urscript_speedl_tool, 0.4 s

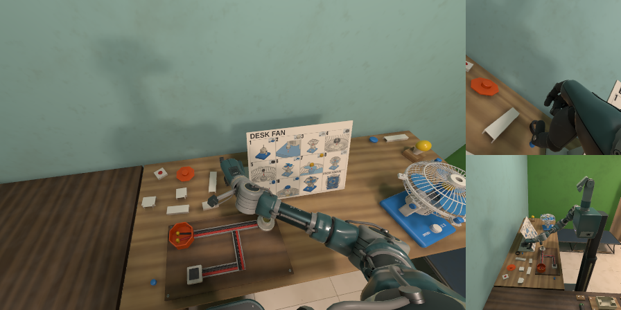R -35 606 434, -19 87 46, -27 -50 82, 17, tips 17 24 107, 17 69 108, 7 44 74, -10 41 66, -22 40 59. Base. Camera 723, 0 75 66, 100 0 0

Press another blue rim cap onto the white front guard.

speedl(in_tool([-0.015, 0.061, 0.118, 0.49, -0.11, 0.62]), a=5)
rq_move(208)
set_thumb([0.000, 0.000, 0.000])
set_index([0.000, 0.000, 0.000])
set_middle([0.000, 0.000, 0.000])
set_ring([0.000, 0.000, 0.000])
set_little([0.000, 0.000, 0.000])
set_base([0.000, 0.000, 0.000])
